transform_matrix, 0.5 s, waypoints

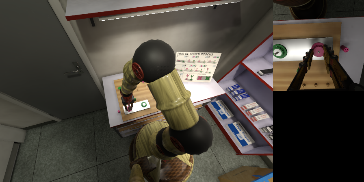R 388 104 58, 0 0 -100, 7 100 0, 32. Camera 40 169 902, 49 -19 -85, -35 -94 0
matrix: -0.997 0.072 0.000 0.388 0.072 0.997 -0.001 0.104 0.000 -0.001 -1.000 0.058; gripper: 0.032

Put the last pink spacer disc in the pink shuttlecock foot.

matrix: -0.997 0.072 0.000 0.388 0.072 0.997 -0.001 0.104 0.000 -0.001 -1.000 0.056; gripper: 0.024
